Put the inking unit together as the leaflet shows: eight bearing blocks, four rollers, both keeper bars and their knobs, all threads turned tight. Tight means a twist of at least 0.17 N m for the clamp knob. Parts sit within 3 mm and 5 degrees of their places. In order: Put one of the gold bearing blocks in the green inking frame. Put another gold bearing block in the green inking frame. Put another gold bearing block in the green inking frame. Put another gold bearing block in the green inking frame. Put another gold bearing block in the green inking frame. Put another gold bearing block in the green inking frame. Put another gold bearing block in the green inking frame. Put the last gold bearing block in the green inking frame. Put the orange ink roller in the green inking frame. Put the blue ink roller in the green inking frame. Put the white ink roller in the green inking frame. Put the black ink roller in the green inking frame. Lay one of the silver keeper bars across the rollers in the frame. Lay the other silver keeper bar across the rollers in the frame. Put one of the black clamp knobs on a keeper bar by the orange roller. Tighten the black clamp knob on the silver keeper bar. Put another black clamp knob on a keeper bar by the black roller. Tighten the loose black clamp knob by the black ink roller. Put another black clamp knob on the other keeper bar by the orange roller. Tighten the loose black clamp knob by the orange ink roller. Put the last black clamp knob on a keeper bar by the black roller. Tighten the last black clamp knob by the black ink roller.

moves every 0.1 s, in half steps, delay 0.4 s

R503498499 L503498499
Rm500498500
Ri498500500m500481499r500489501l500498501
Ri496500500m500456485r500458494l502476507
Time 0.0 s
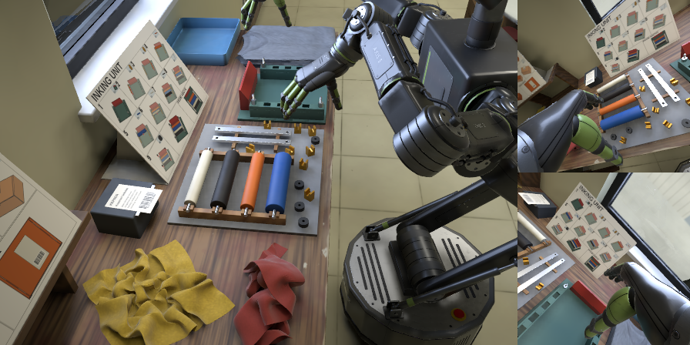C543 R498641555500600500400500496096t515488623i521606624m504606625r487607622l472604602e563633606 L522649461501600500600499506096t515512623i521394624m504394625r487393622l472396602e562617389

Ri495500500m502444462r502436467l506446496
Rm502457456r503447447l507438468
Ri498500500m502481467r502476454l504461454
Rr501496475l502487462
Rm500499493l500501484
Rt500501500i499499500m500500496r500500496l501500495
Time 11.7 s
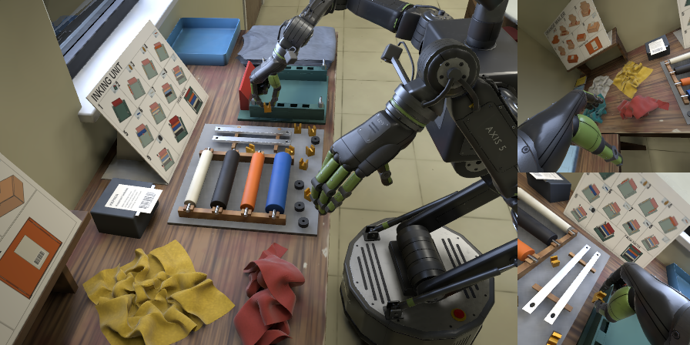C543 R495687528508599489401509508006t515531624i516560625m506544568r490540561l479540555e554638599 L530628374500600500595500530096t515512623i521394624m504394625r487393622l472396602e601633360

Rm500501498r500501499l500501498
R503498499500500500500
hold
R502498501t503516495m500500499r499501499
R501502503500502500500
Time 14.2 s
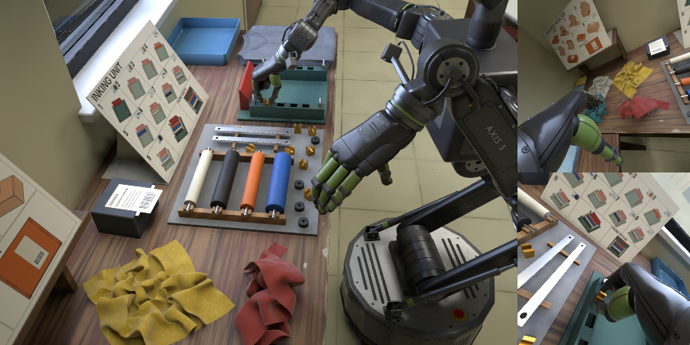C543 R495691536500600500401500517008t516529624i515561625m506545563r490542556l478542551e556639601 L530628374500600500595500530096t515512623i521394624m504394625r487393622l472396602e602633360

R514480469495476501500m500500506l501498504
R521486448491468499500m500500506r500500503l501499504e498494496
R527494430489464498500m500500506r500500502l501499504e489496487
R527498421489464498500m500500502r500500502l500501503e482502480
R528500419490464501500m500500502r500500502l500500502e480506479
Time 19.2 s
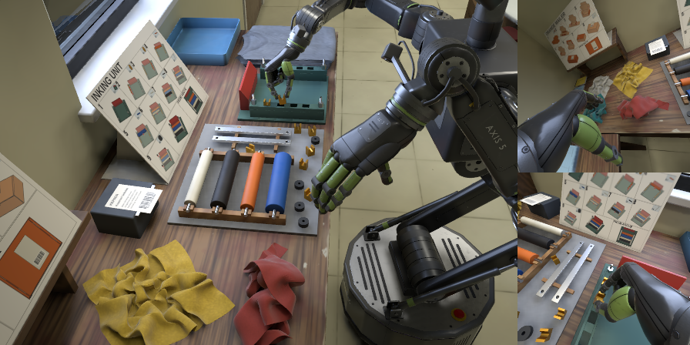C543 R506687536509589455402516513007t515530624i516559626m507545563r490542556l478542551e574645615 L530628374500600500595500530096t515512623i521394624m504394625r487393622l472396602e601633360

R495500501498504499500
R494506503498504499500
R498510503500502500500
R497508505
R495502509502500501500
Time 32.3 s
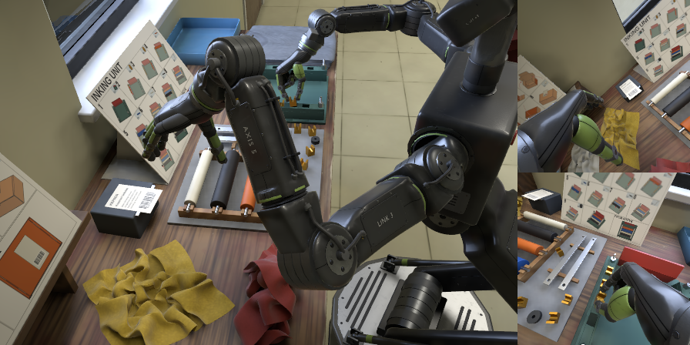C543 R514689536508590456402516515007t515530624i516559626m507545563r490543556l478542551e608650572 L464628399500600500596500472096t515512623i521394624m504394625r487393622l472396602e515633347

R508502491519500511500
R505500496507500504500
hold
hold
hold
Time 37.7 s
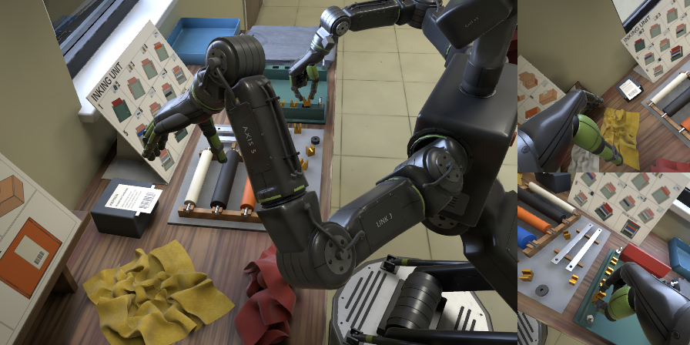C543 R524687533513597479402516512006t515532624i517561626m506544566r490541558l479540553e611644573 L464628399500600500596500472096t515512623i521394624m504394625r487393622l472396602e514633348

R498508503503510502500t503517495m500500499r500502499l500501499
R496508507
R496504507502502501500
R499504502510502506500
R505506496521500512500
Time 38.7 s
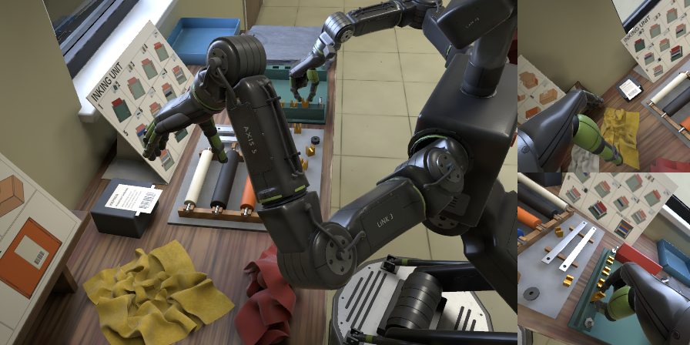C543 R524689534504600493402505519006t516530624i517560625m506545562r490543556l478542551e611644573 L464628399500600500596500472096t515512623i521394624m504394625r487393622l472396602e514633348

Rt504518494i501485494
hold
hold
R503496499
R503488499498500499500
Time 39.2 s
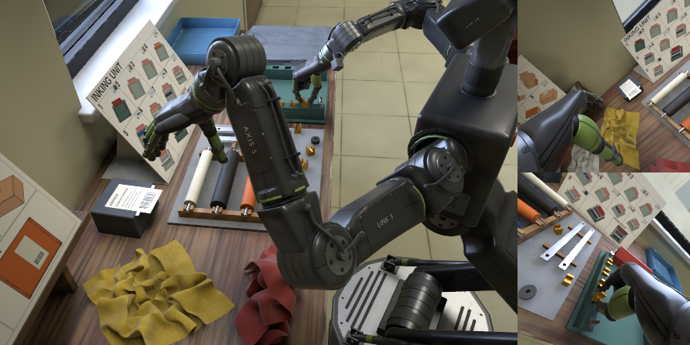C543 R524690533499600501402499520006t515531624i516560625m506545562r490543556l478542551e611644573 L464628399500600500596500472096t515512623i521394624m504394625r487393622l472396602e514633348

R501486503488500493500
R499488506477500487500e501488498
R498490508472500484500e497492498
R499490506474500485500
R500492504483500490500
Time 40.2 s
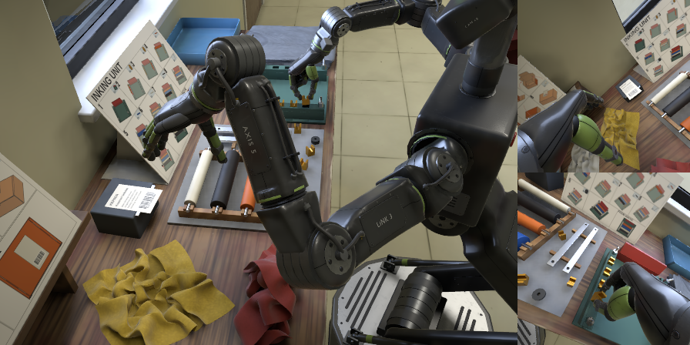C543 R524687533512597480403516518006t517531624i516560625m506545562r490543556l478542551e610643572 L464628399500600500596500472096t515512623i521394624m504394625r487393622l472396602e514633348

R502500497519484499500
R501500494522480499500
R501500494522482499500
R501506498513490501500
R502510501504496500500
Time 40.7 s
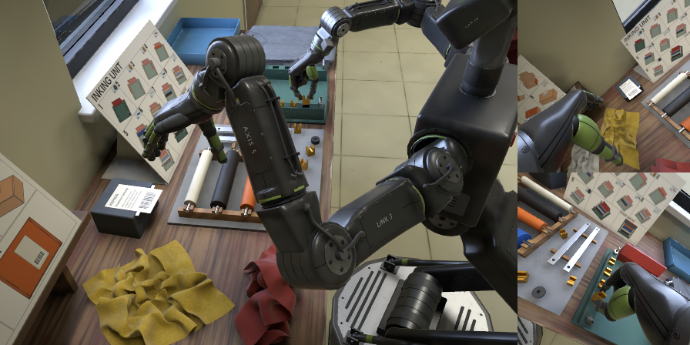C543 R524687533513598488402515513006t516531624i515561625m506545562r490543556l478542551e609642572 L464628399500600500596500472096t515512623i521394624m504394625r487393622l472396602e514633348

R499508506
R498502508502500501500
R501502503509500508500
R506506494520500514500
R509508489528500516500
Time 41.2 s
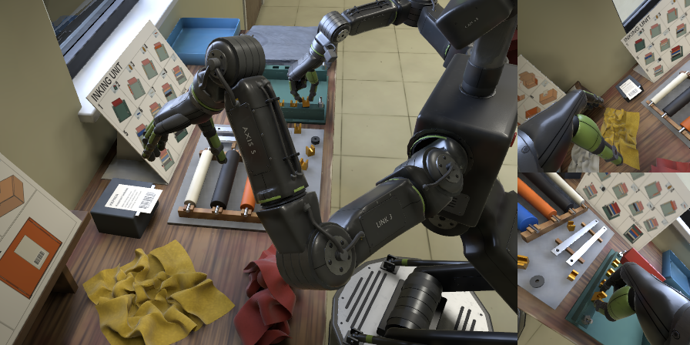C543 R523689533515599499401515506006t516531624i515561625m506545562r490543556l478542551e607642571 L464628399500600500596500472096t515512623i521394624m504394625r487393622l472396602e514633348

R510508487529500517500
R508504491518500513500
hold
hold
hold
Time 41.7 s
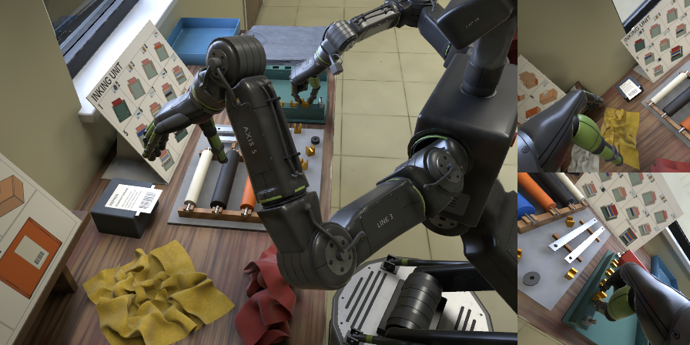C543 R524691533505599515400504507006t517531624i515560625m506545562r490543556l478542551e607642571 L464628399500600500596500472096t515512623i521394624m504394625r487393622l472396602e514633348

Rt500513496i502488496
R502498501499500497500t500505499i501496499
R502496501500500500500t500499500i500501500
R502494501t500497500i499503500
R504492500t500495500i499505500
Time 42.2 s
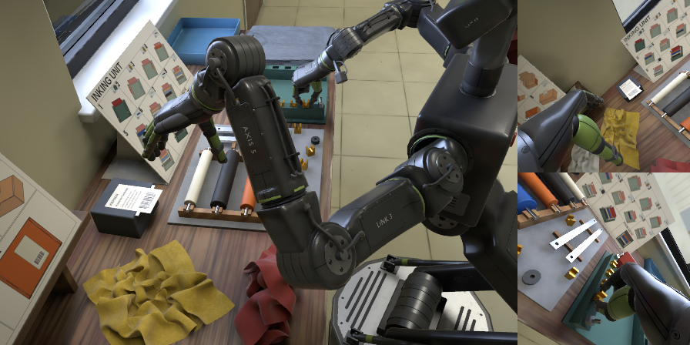C543 R524691532502598520400500507006t516531624i515561625m506545562r490543556l478542551e606642571 L464628399500600500596500472096t515512623i521394624m504394625r487393622l472396602e514633348

R504488498t500490500i500511500m500499505r500498503l500498504
R499482486t499492500i500509500m500499504r500499503l500499503e487486495
R491482467503500499500t499495500i500506500m500499508r500498507l501498506e468478488
R482490448504498500500m500499507r500499504l501499502
R476502433m500500506l501498504
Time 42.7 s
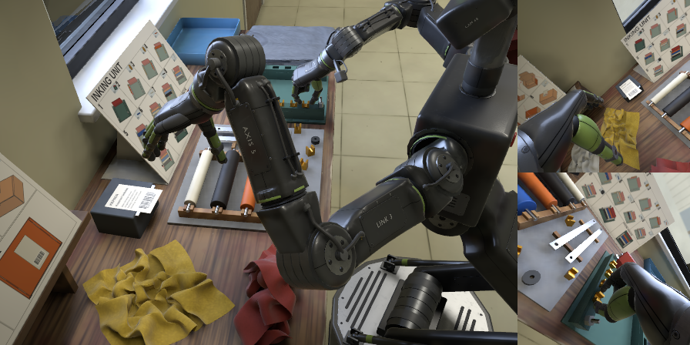C543 R524690532502598520400500507012t516527624i515565625m506545563r490543556l478542551e606642571 L464628399500600500596500472096t515512623i521394624m504394625r487393622l472396602e514633348

R478514439502498501500m500500502r500500502
R483524453503500499500t500501500m500501502l500500503
R493526473504500500500r500500502l500500502
R500520488r500500502
R504510498502498501500
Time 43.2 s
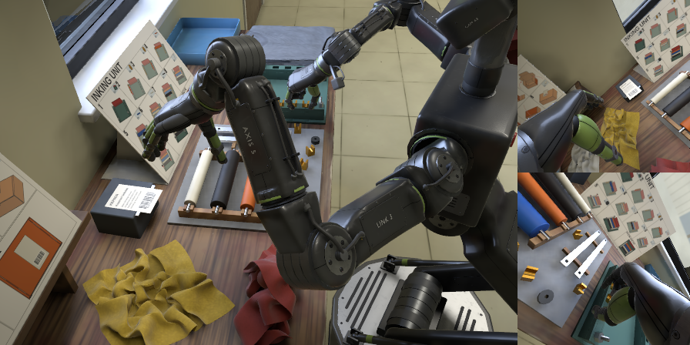C543 R519689518502598522400500506022t515520624i515573625m506543573r490541562l479539557e592639566 L463628399500600500596500472096t515512623i521394624m504394625r487393622l472396602e514633348

R503502499
Rr500499501
hold
R502500501t500505500i500495500
R502510501
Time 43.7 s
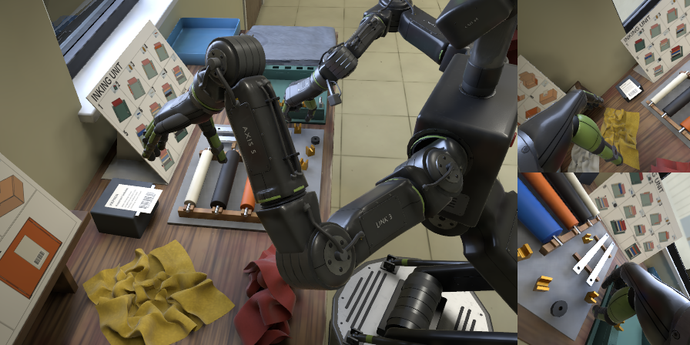C543 R518694515501597525400500506022t515521624i515573625m506544574r490541565l478539559e588641563 L464628399500600500596500472096t515512623i521394624m504394625r487393622l472396602e514633348

R501522503500502500500t500505500i500495500
R502524501t500504500i500495500
R503520502t500504500i500495500e501506503
R503514502t500504500i500495500e500500500
R502508501t499504500i500494500
Rt500504500i501494500
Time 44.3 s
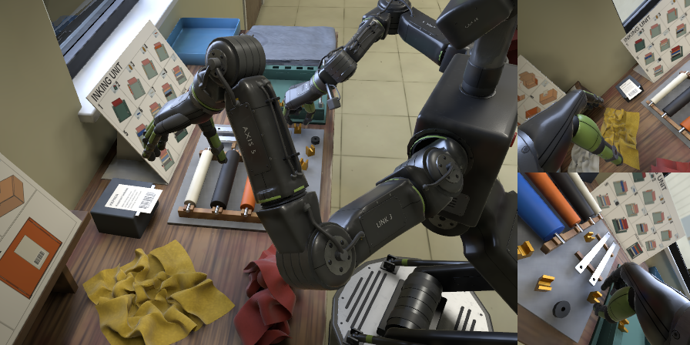C543 R517697515502597525400500506014t515526624i515568625m506544574r490540566l478539559e587642563 L464628399500600500596500472096t515512623i521394624m504394625r487393622l472396602e514633348

Rt500500499i500498500
Rt501507498i501493498m500500499r500500499
Rt501513496i502487495m500500497r500500497l501501498
R503496502498500499500t502518494i503483493
R503476502i503484494m500500497r500500497l501501497
R501454505497502498500t502518494m500500497r500500497
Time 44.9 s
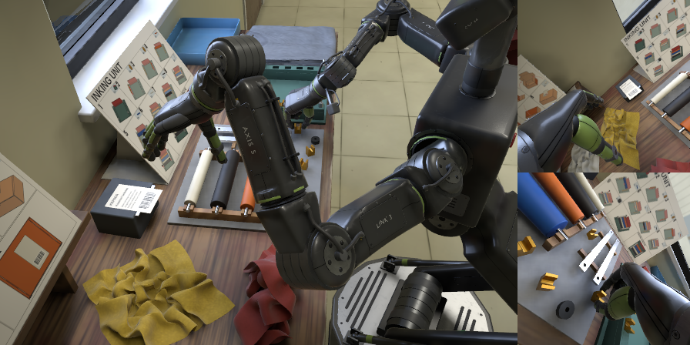C543 R517700515502597525400500506008t515530624i515562626m506544574r490540566l478539559e587643563 L464628399500600500596500472096t515512623i521394624m504394625r487393622l472396602e514633348

R499432518495502497500m500500497l500500498
R493418535495502497500m500500497r500500497l500500498
R490428561495502497500
R487450583495502497500t502517495m500500497r500501497l500501498
R483474597495502497500e540500519
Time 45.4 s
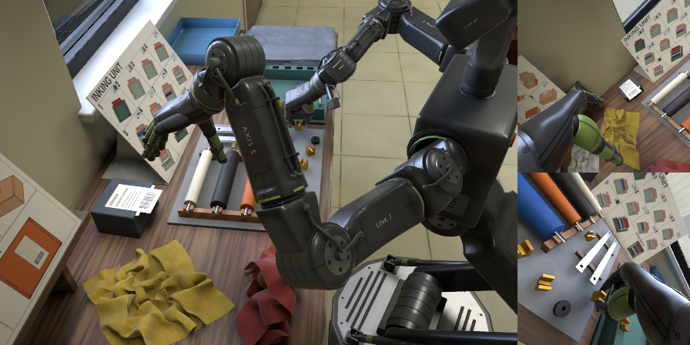C543 R518694515503597523400502507006t515532624i516561625m507544570r490540562l479540556e589639564 L464628399500600500596500472096t515512623i521394624m504394625r487393622l472396602e514633348

R481490600495502497500m500500497r500501498l500501498e535504516
R481498600495502497500e530506513
R484498599495502497500m500501497r500501498l500501498
R483496601495504497500
R483498601495504497500
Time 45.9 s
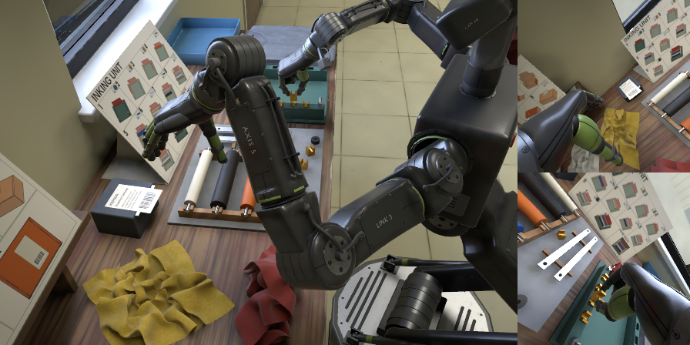C543 R514680535507598518401505509006t515532624i516561625m507544566r490541558l478541553e599637568 L464628399500600500596500472096t515512623i521394624m504394625r487393622l472396602e514633348

R484498599495502497500r499502499
R484498599495502497500
R481500600495502497500
R482504598497502498500
R484512588497502498500
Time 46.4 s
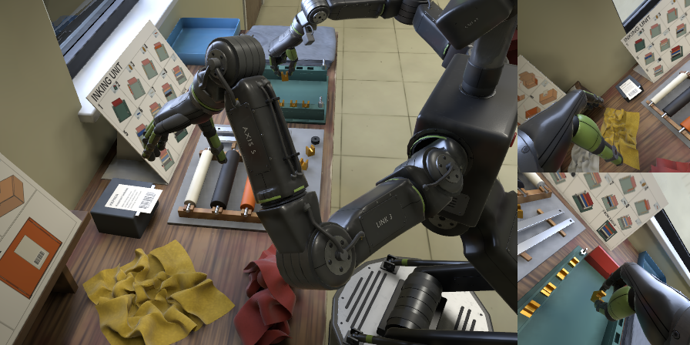C543 R509681562511599512401510511006t515532624i516561625m507545563r490542556l478542551e601640569 L464628399500600500596500472096t515512623i521394624m504394625r487393622l472396602e514633348

R487522574495502497500
R494526547495502497500
R499524522497502498500
R500512507
R502502501
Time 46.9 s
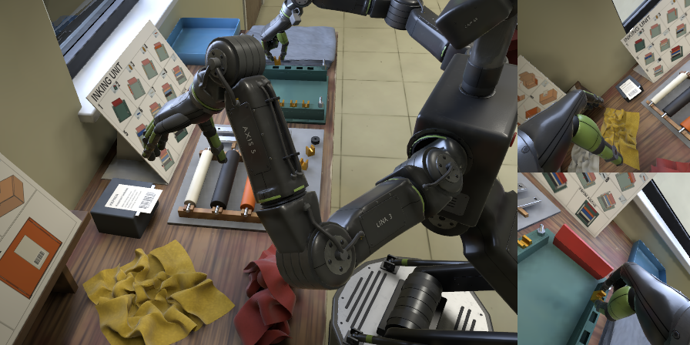C543 R504683587514599506402514512006t515532624i516561625m507545563r490543556l478542551e592643566 L464628399500600500596500472096t515512623i521394624m504394625r487393622l472396602e514633348

hold
hold
R503506499503504499500
R502510501504508500500t503517494
R499508506503506502500
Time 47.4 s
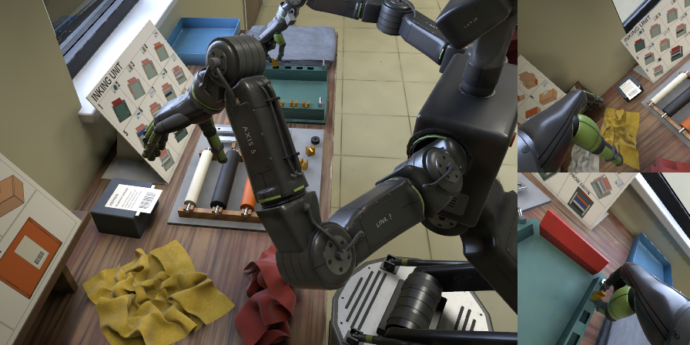C543 R503687591516599504402515512006t515532624i516561625m507545563r490543556l478542551e590645565 L464628399500600500596500472096t515512623i521394624m504394625r487393622l472396602e514633348

R497502510503502502500
R501502503512500507500e516494509
R505504496523500513500
R510508490528500516500
R510510487527500518500
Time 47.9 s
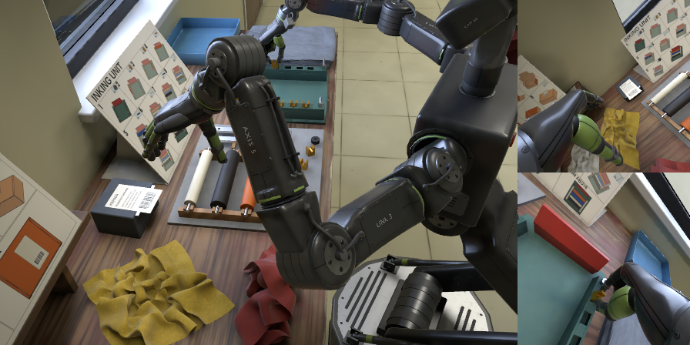C543 R503689592516599506402514516006t516531624i516560625m507545562r490543556l478542551e590645565 L464628399500600500596500472096t515512623i521394624m504394625r487393622l472396602e514633348

R508508491516500512500
R506506494
hold
R501500498
hold
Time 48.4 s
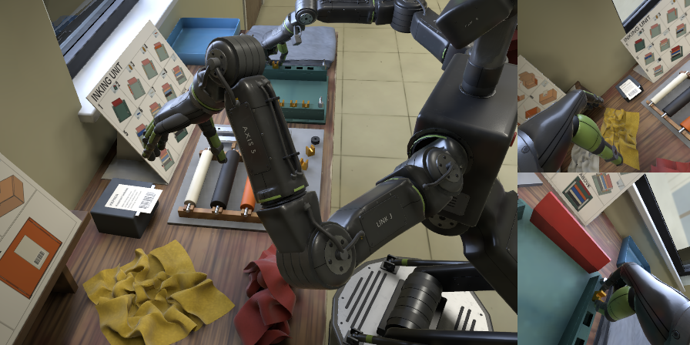C543 R504691591504596526402499518006t516531624i516561625m507545562r490543556l478542551e602645570 L464628399500600500596500472096t515512623i521394624m504394625r487393622l472396602e514633348

hold
Rt502513496i501488496
Rt501505499i500496499
Rt500499500i500501500
R503494499t500497500i500503500
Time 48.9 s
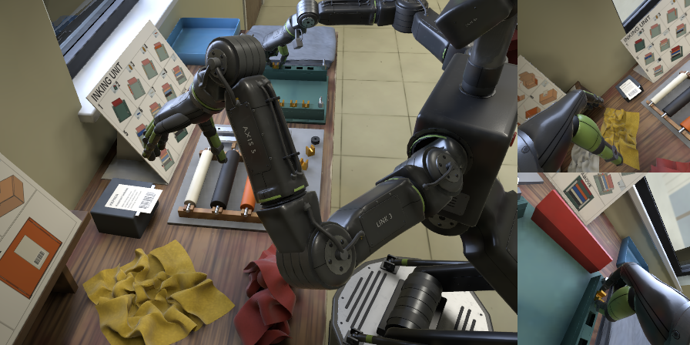C543 R504692591504596526402499518006t516531624i516561625m507545562r490543556l478542551e602646570 L464628399500600500596500472096t515512623i521394624m504394625r487393622l472396602e514633348

R504492500t500495500i500505500
R505484499500498500500t500490500i500510500m500499505r500498504l501498502
R503464490499490502500t500492500m500499504l501497503
R499444478496482502500t500495500i500505500m500500506r500498507l501498506
R492446447496478500500m500500506r500500504
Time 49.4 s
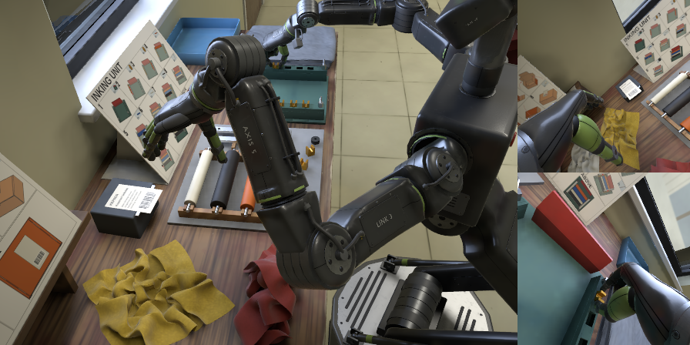C543 R504691591504596526402499518011t516528624i516564625m507545562r490543556l478542551e602645570 L464628399500600500596500472096t515512623i521394624m504394625r487393622l472396602e514633347

R486462416494474499500m500500506r500500503l500500503e490480494
R483480398492472498500m500499505r500500502l500500502
R480490394491472499500i499500500r500500502l500500502
R480498394493472500500r500500502
R480498394494472499500r500500502
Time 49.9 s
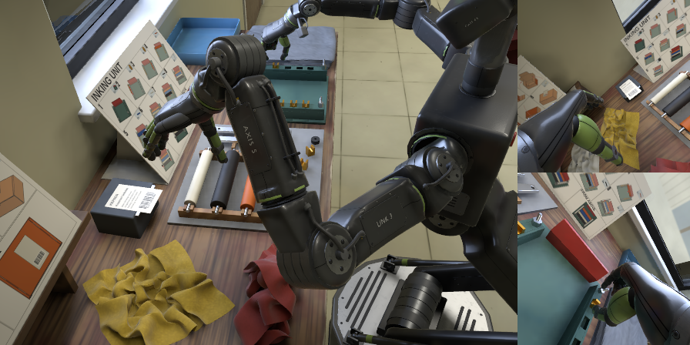C543 R502682582500597524400499504022t515521624i516572626m507544570r490541562l479539557e602643570 L464628399500600500596500472096t515512623i521394624m504394625r487393622l472396602e514633347

R482500395492472498500e465498484
R482498395492472498500r500499501l500500501e460498481
R480498394494474499500e459498479
R480498394494474499500
R481498397492472498500
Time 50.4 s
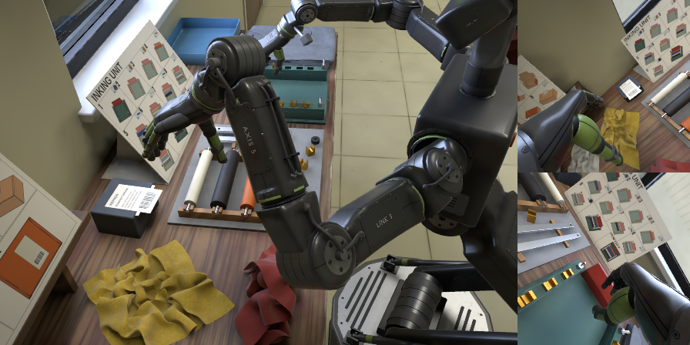C543 R496680551495599516403499475022t515521624i515572626m507543574r490541566l478539559e594641567 L464628399500600500596500472096t515512623i521394624m504394625r487393622l472396602e514633348

R479498396493472496500
R479498396493472496500
R482500395495472497500e444502456
R482512399495472497500e446504453
R482524404495472497500
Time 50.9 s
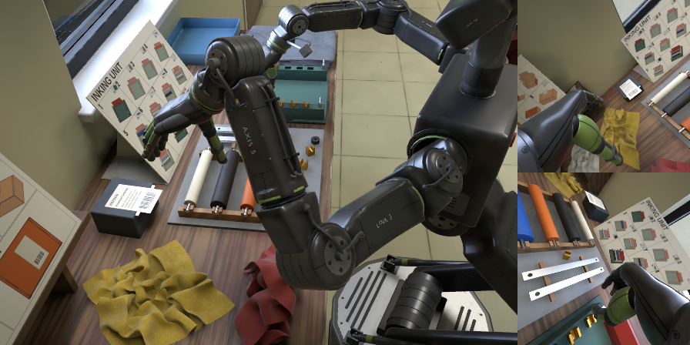C543 R489680522495599509412500452022t515521624i515572626m507543574r490540566l478539560e581642559 L464628399500600500596500472096t515512623i521394624m504394625r487393622l472396602e514633348

R487546427493474496500
R494556455493474496500
R499550481496472495500
R501530494496474495500
R500512500497484498500
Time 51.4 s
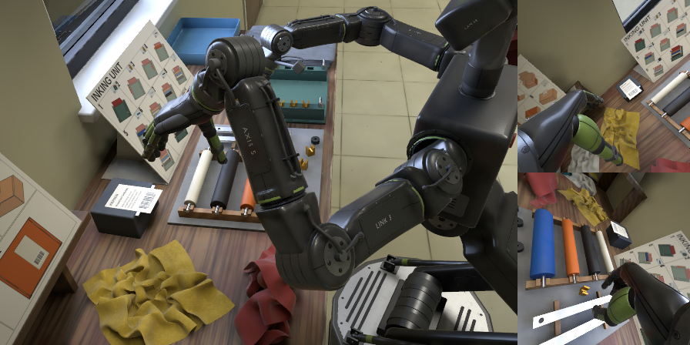C543 R484686495497600503428500431022t515521624i515572626m507543574r490540566l478539560e568646547 L464628399500600500596500472096t515512623i521394624m504394625r487393622l472396602e514633348

hold
R503496502
hold
R503500502t499504500i500494500 Le504496493
R502510501
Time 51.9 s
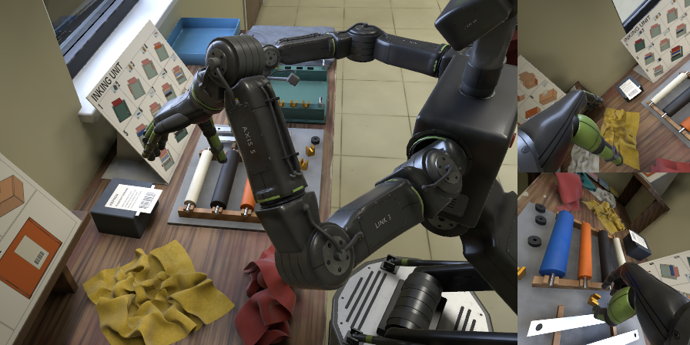C543 R483694493500600500441500419022t515521624i515572626m507543574r490540566l478539560e564653543 L464628399500600500596500472096t515512623i521394624m504394625r487393622l472396602e514633348

R502520501i500494500
R503526502t500504500i500494500
R503516502i500494500
R503512502t501503500i501494500
R502508501t500504500i501493500
